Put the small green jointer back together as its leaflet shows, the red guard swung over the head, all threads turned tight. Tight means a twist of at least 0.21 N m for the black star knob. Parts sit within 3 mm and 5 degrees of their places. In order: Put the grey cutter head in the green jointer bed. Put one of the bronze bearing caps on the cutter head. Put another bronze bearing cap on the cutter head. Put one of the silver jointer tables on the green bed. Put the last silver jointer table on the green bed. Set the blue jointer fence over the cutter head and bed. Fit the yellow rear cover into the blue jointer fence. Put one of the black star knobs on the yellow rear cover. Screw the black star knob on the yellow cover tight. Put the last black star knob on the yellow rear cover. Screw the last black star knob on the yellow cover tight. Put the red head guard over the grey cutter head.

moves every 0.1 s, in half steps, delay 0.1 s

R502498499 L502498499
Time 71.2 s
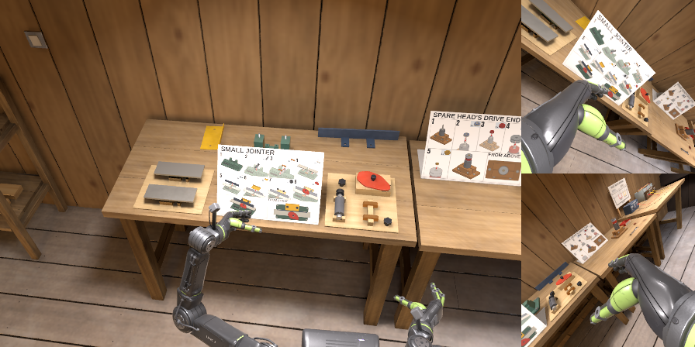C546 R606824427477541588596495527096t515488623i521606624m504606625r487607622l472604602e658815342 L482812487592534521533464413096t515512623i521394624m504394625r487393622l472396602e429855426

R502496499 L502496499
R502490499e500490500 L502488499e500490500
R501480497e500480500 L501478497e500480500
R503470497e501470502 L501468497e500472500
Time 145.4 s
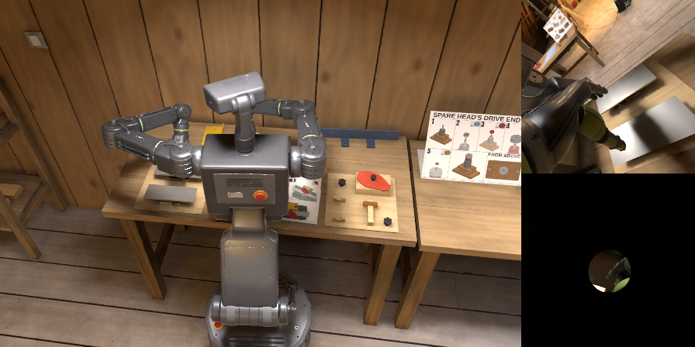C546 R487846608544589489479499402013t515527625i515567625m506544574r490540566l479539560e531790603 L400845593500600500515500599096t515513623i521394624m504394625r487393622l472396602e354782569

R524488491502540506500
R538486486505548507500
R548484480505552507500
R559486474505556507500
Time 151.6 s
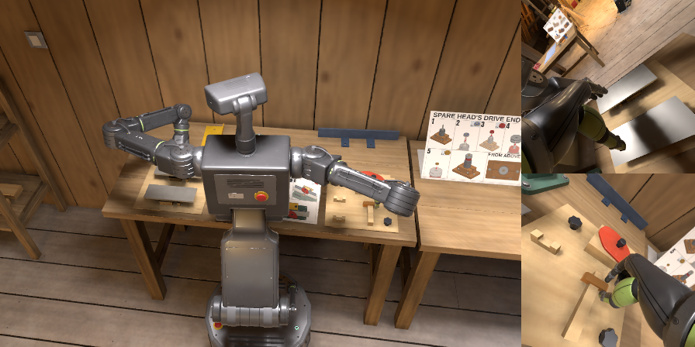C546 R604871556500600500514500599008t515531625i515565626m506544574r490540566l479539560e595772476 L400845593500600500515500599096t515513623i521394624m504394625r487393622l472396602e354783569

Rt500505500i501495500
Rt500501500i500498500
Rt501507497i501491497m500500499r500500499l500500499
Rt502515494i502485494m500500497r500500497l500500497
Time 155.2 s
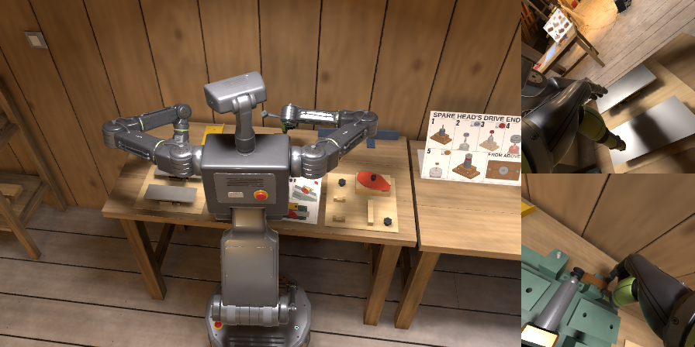C546 R511843632494600500515501599003t515535624i516560625m507545563r490543556l478542551e586788583 L400846593500600500515500599096t515513623i521394624m504394625r487393622l472396602e354782569

R460528502
R480518499
hold
hold
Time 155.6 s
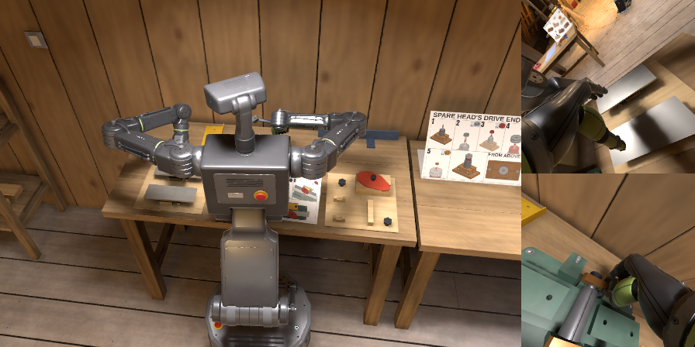C546 R503848633493600501515500599003t515535624i516560625m507545563r490543556l478542551e577794588 L400845593500600500515500599096t515513623i521394624m504394625r487393622l472396602e354783569

hold
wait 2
R505496496
hold
hold
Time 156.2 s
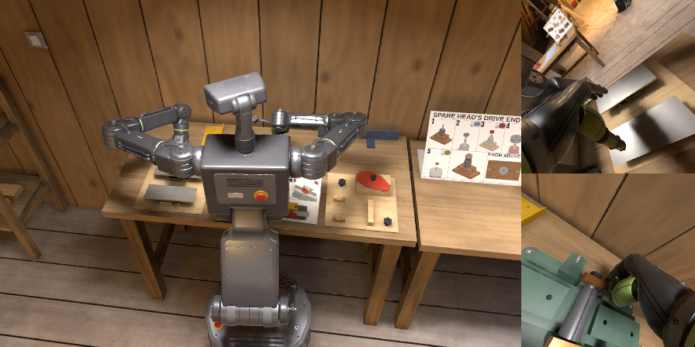C546 R503848633493600501515500599003t515535624i516560625m507545563r490543556l478542551e578794588 L400845593500600500515500599096t515513623i521394624m504394625r487393622l472396602e354783569

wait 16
R501498497
R503502497501502502500
R503506497502502506500
R503506497502504506500
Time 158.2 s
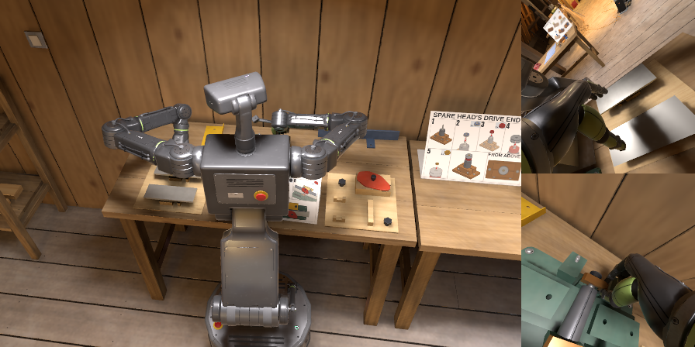C546 R503849633493600501515500599003t515535624i516560625m507545563r490543556l478542551e578794588 L400845593500600500515500599096t515513623i521394624m504394625r487393622l472396602e354783569

R505504496502504506500
R503502497
hold
R501498497
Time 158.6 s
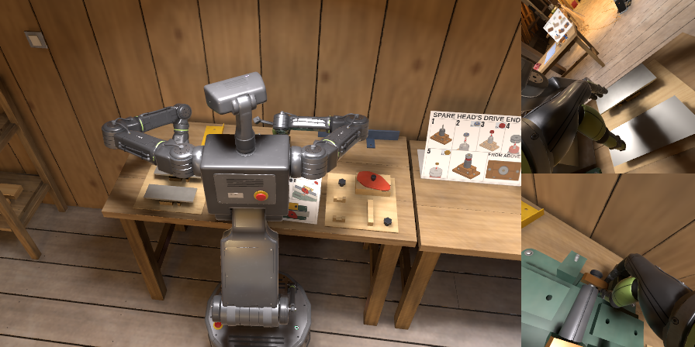C546 R503850632489599502517500598003t515535624i516560625m507545563r490543556l478542551e579796587 L400845593500600500515500599096t515513623i521394624m504394625r487393622l472396602e354783569

hold
hold
hold
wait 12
R501506497500502500500
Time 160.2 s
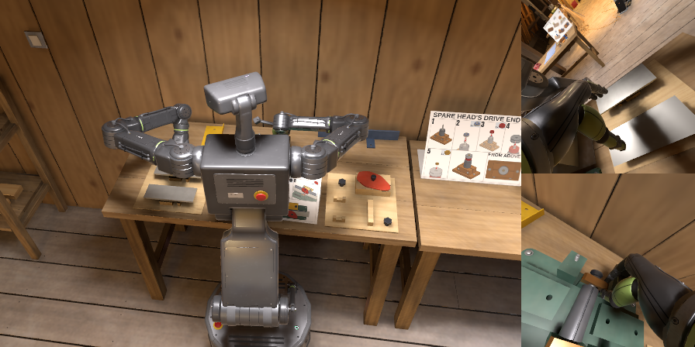C546 R503850632489599502517500599003t515535624i516560625m507545563r490543556l478542551e579796587 L400845593500600500515500599096t515513623i521394624m504394625r487393622l472396602e354783569

R501512497
R503508497
R503500497501500502500
R501498497
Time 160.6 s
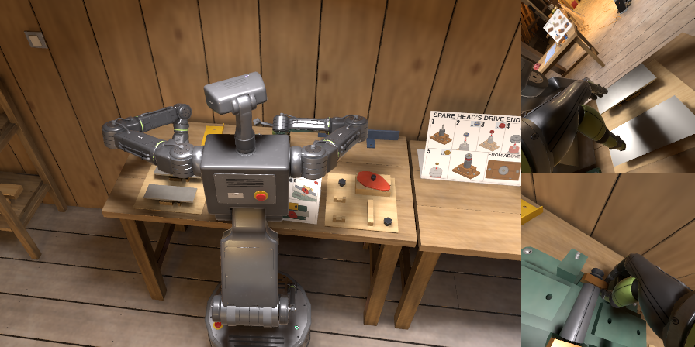C546 R504852632489599502518500598003t515535624i516560625m507545563r490543556l478542551e579797586 L400845593500600500515500599096t515513623i521394624m504394625r487393622l472396602e354783569

hold
hold
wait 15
R502502499
R502506499
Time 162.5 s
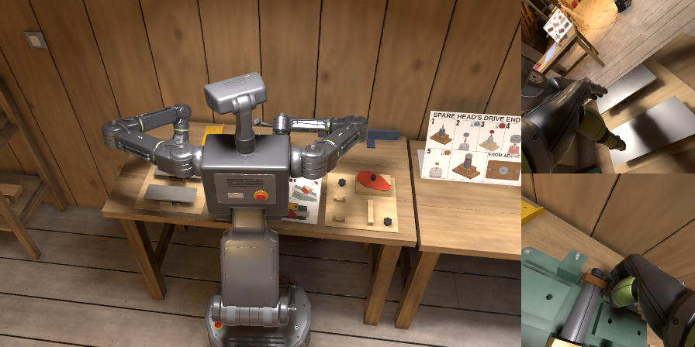C546 R503852632489599502518500598003t515535624i516560625m507545563r490543556l478542551e579797586 L400845593500600500515500599096t515513623i521394624m504394625r487393622l472396602e354783569

hold
R501500497
hold
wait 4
Rt502512496i502488496 L497496491t500496502r500504500l500503501
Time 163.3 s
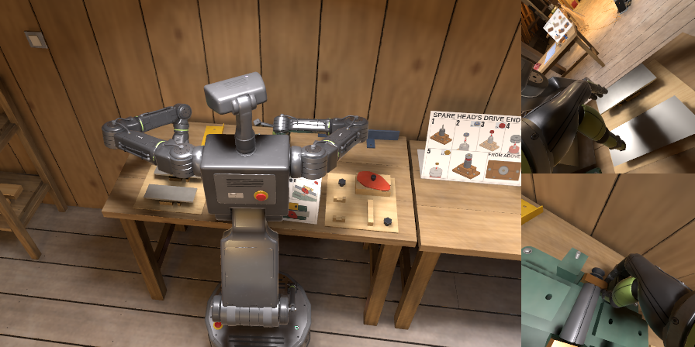C546 R504853632489599502518500598003t514535624i516560625m507545563r490543556l478542551e579798586 L400845593500600500515500599096t515513623i521394624m504394625r487393622l472396602e354783569

Rt501504499i501496499 L494496483i500503501m500504500
Rt500499500i500501500 L489494474l500502501
Rt500497500i500503500 L483494466i500503501l501502501
Rt500494500i499505500m500500501 L478492457
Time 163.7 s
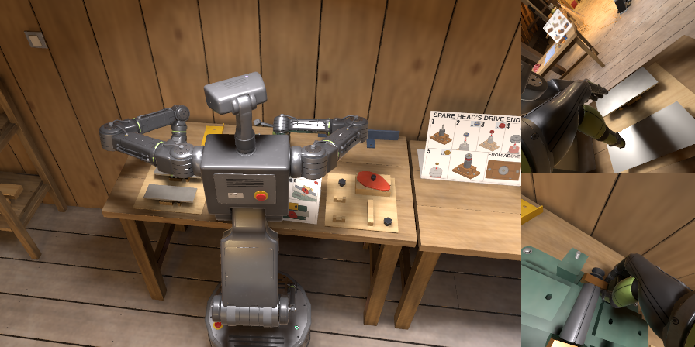C546 R504853632489599502518500598005t514534624i516562625m507545563r490543556l478542551e579798586 L398845589500600500515500599096t515509624i521397625m504397625r488397622l472398603e353782566

R501496497t501493500i500506500m500501503r500499502l500499501 L473492450500498500500l500501501
R501482497t501493500i499503500m500498506r500498506l501498505 L473498448
R502466499t502494500i500501500m500496506r500498505l500498504e501478504 L476508451
R506460498500498500500t501499500m499498506r500498507l501498506e505472502 L480518458l500499499
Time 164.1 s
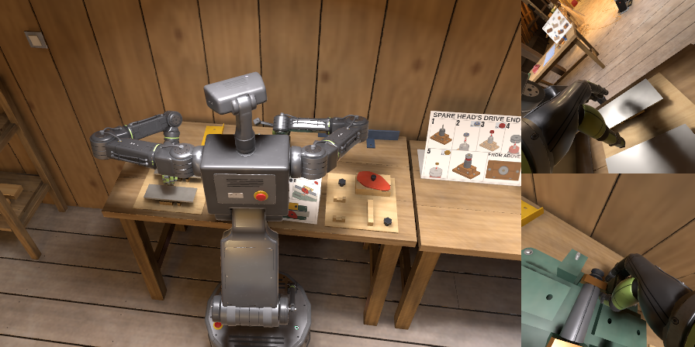C546 R503851632489599502518500598014t515526624i515567625m507544567r490542559l478540553e579797586 L392845579501600501514499599096t515509624i521398625m504398625r488397622l472399604e348782554

R509458497502494499500t500501500m499500505 L484526468
R518460491503486497500r500499504l501500504 L489532476
R532460484505478496500l500500502 L495532485
R556460473508474497500m500501502 L499526492501498502500
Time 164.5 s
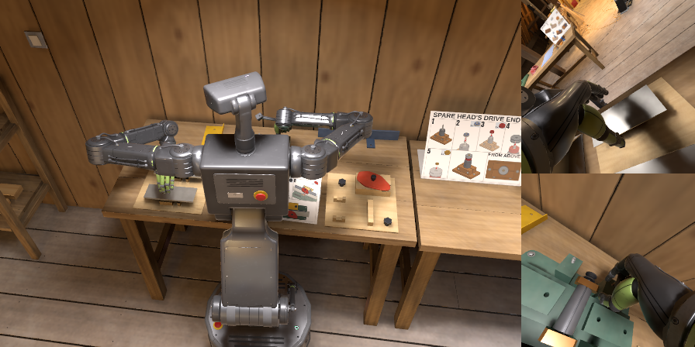C546 R506842631490599503510498599014t515526624i515567625m506543573r490540565l479539559e582791585 L388851572501600500514500599096t515509624i521398625m504398625r488397622l473401605e346782547

R581460464508472497500 L500516494
R595464457508470497500m500500501 L501506496
R602470454508470497500r500500501e585468367
R606478453506472500500e570470353
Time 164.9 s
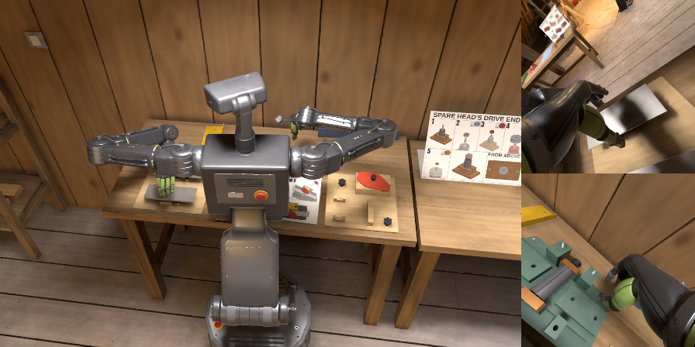C546 R524834623492599507488492599014t515526624i515567625m506544574r490540565l479539559e599786567 L388855572500600500513500599096t515509624i521398625m504398625r488397622l473402605e346783547

R606484453506476500500e553478347
R606488453506476500500
R606490453506476500500
R605496455506476500500
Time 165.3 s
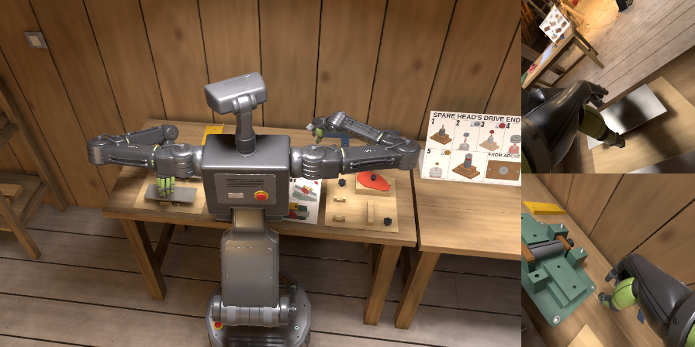C546 R548831613490599511470487594014t515526624i515567625m506543574r490540566l479539559e612780533 L388855572500600500513500599096t515509624i521398625m504398625r488397622l473402605e346783547

R601498457506478500500
R596500459506478500500
R594504461506476500500e487502430
R593510462506472500500e489514447
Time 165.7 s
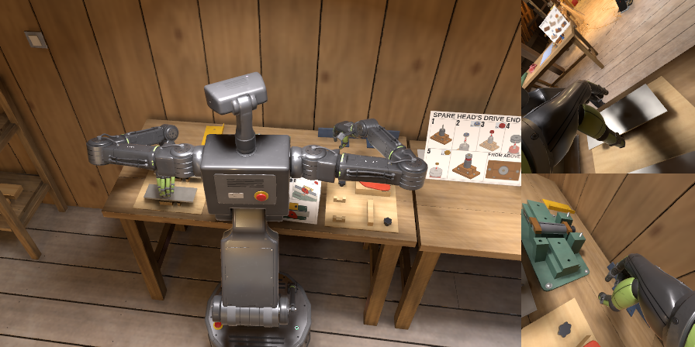C546 R570831604488598514455482587014t515526624i515567625m506543574r490540566l479539559e610777508 L388854571500600500513500599096t515509624i521398625m504398625r488397622l473402605e346783547

R590514461509468501500e487518464
R579516465509468501500
R559518474507470502500
R539516484505476502500 L500500500
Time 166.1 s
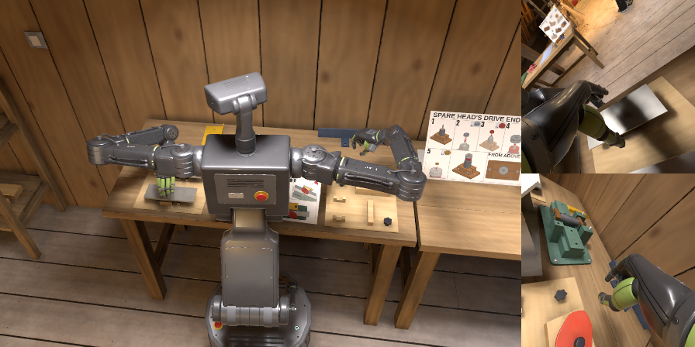C546 R589834596484597517437477574014t515526624i515567625m506543574r490540566l479539559e608780499 L388854571500600500513500599096t515509624i521398625m504398625r488397622l473402605e346783547

R524512491504482501500
R513506495504490499500
R505502496502496499500
hold
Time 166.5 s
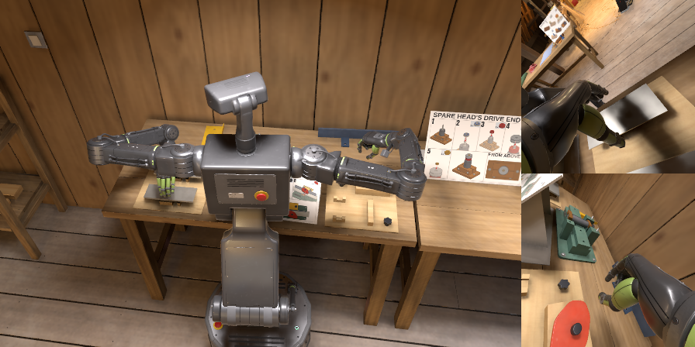C546 R594837594481596518429474565014t515526624i515567625m506543574r490540566l479539559e608782501 L388855572500600500513500599096t515509624i521398625m504398625r488397622l473402605e346783547

hold
R498498501
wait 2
R496500501
hold
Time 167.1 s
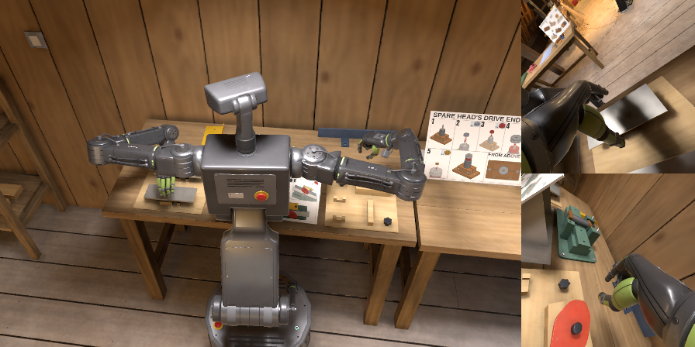C546 R594837594481597518429474565014t515526624i515567625m506543574r490540566l479539559e608782501 L388855572500600500513500599096t515509624i521398625m504398625r488397622l473402605e346783547

hold
R498498501
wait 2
L497512499
L497528499500502500500
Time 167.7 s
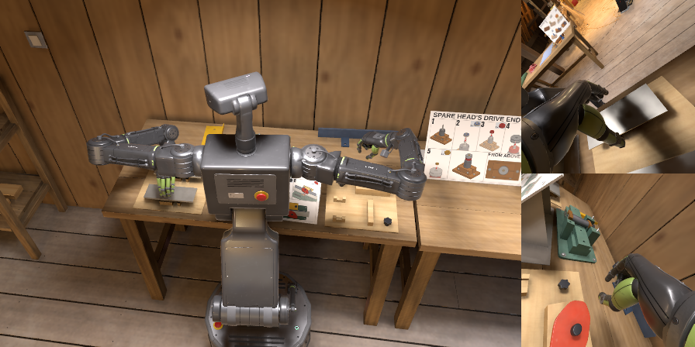C546 R593837594481597518429474565014t515526624i515567625m506543574r490540566l479539559e608782501 L388855572500600500513500599096t515509624i521398625m504398625r488397622l473402605e346783547

L497542499
L497548499
L498544501
L498534501
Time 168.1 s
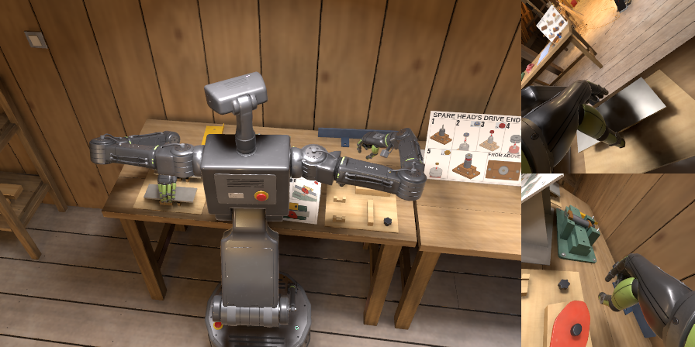C546 R593837594481597518429474565014t515526624i515567625m506543574r490540566l479539559e608782501 L388864571500600500514500599096t515509624i521398625m504398625r488397622l473402605e347785550

L499520498499502498500
hold
L500500500500500500500
L500498500
Lt500497500i500502500m500504500r500504500l499504502
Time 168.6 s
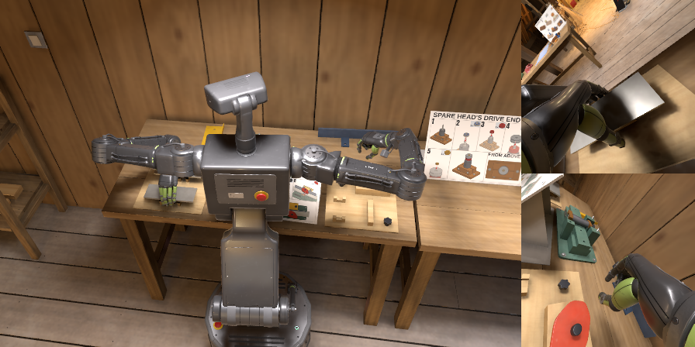C546 R593837594481597518429474565014t515526624i515567625m506543574r490540566l479539559e608782501 L388868571500600500515500599096t515509624i521398625m504398625r488397622l473402605e347786552

Lt500494500i500504500m500505500r500505500l500506503
Lt500494500i500505500m500505500r500505500
Lt500495500i500504500m500505500r500505500l500504502
Lt500494500i500504500m500505500r500505500l500504501
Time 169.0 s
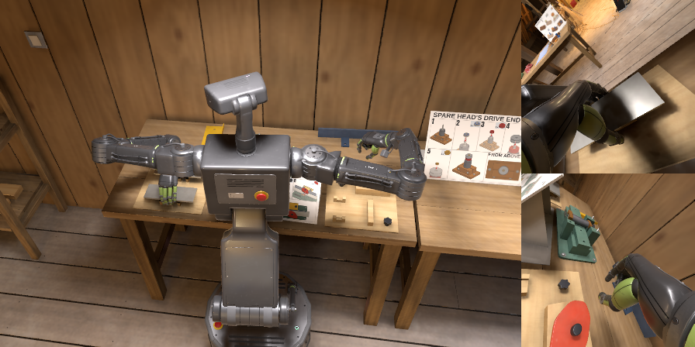C546 R593837594481597518429474565014t515526624i515567625m506543574r490540566l479539559e608782501 L388868571500600500515500599085t515503624i521403626m504403625r488402622l473407608e347786552

Lt500494500i500504500m500505500r500505500l500504501
Lt500494500i500504500m500505500r500505500l500501500
Lt500494500i500504500m500505500r500505500l499498500
Lt500499500i500504500m500505500r500505500
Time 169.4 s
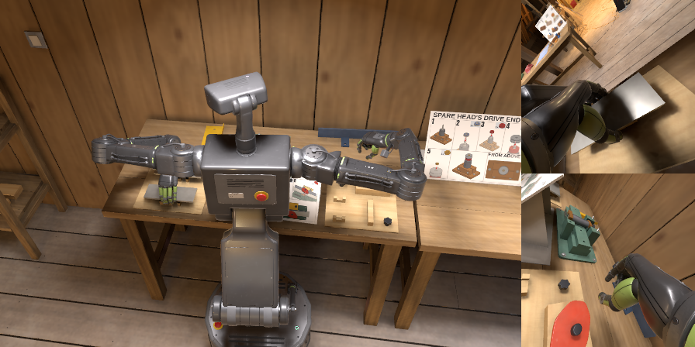C546 R593837594481597518429474565014t515526624i515567625m506543574r490540566l479539559e608782501 L388868571500600500515500599073t515497624i521408626m504409625r488408621l473412609e347786552

Li500504500m500505500r500501500
Lt501488500i500504500m500502500r500502500l500501500
Lt501472498i500511500m500505499r500504500l500502501
Lt503459493i500519500m500509499r500506500l500503501
Lt503460493i500520500m500510499l500504501
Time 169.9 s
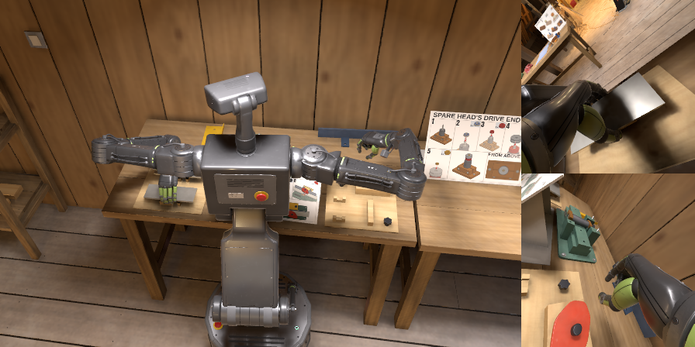C546 R593837594481597518429474565014t515526624i515567625m506543574r490540566l479539559e608782501 L388868571500600500515500599069t515494624i521410625m504411625r487409621l472410609e347786552

Lt503459492i499522499m500513499r500507500l500503501
hold
Ll500504501
Lm500511498r501507500l501503501
L497484499
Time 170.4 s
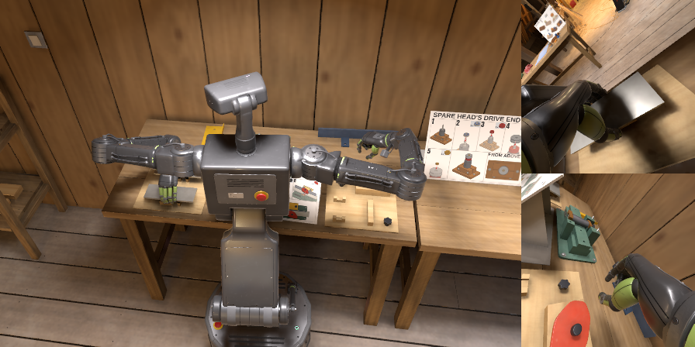C546 R593837594481597518429474565014t515526624i515567625m506543574r490540566l479539559e608782501 L388868571500600500515500599066t515493625i520411626m504413626r487409621l472410609e347786552

L500468500
L503460501498494501500
L507460502500488500500t499459491l499500500
L513450506500480500500
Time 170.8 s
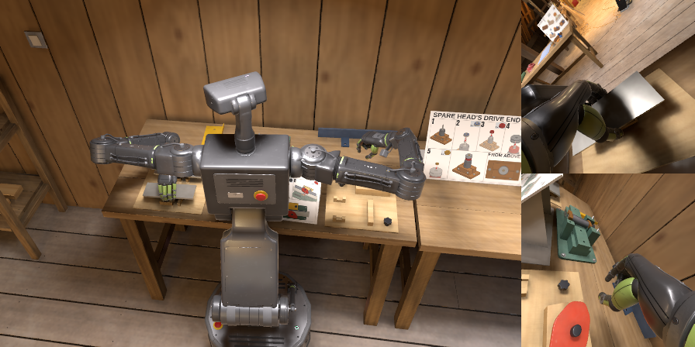C546 R593837594481597518429474565014t515526624i515567625m506543574r490540566l479539559e608782501 L388864572500600499512501599067t517493625i520411625m504413625r488410621l473412609e347785551

L519448510500472500500
L522452513500466500500
L525456516500464500500
L531458521500462500500
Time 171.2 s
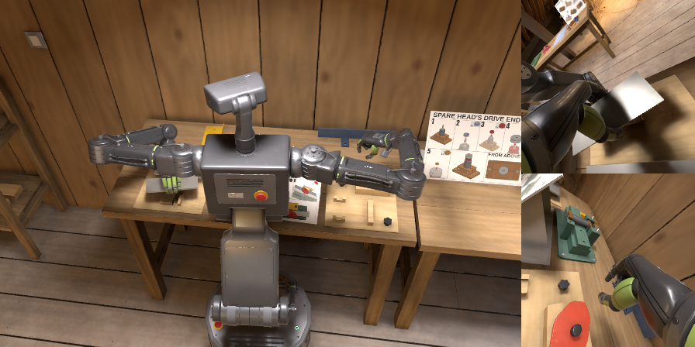C546 R593837594481597518429474565014t515526624i515567625m506543574r490540566l479539559e608782501 L392856575500600500489500599066t517493625i520411625m504413625r487410621l472412610e346784549

L536460523500462500500t498459491i501522499l501499500
L544460527499462498500
L549462529501462497500e506490521
L550464533502464499500l500502501
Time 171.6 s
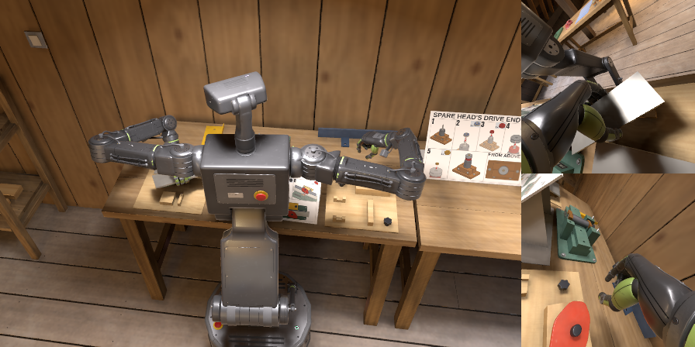C546 R593837594481597518429474565014t515526624i515567625m506543574r490540566l479539559e608782501 L400849580500600499461501592066t515493625i521411626m504413625r488409621l473410609e347783551

L554464536500464500500
L556466537499462498500
L559468538502462499500
L559470538502462499500
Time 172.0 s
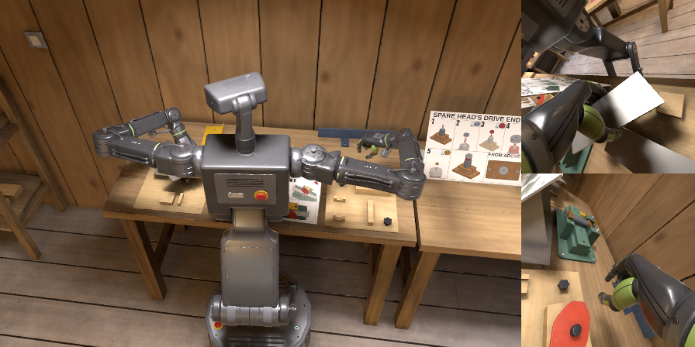C546 R593837595481597518429474565014t515526624i515567625m506543574r490540566l479539559e608782501 L414844590500600499434500575067t515493625i521411626m504413625r488409621l473411609e350782559

L561472538501462497500
L561472538501462497500m501511498l499500500
L561474538502462499500
L559474538502462499500
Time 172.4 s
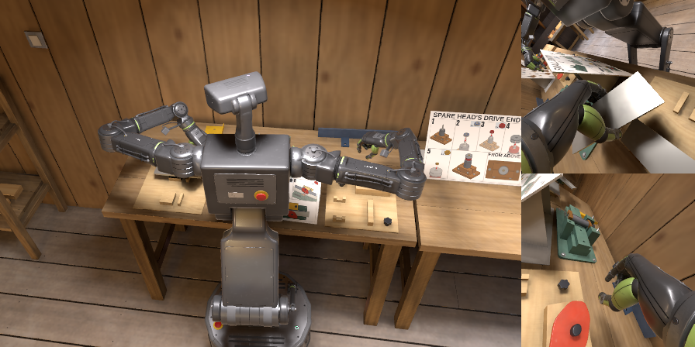C546 R593837594481597518429474565014t515526624i515567625m506543574r490540566l479539559e608782501 L425841598500600499417501555067t515493625i521411626m504413625r488409621l473411609e352782564

L558476536502462499500e518490532
L556478537502462499500e517490530
L553480534502462499500e516494526
L552482532503462497500t503458491i499521499r500506500l500501500e518494525
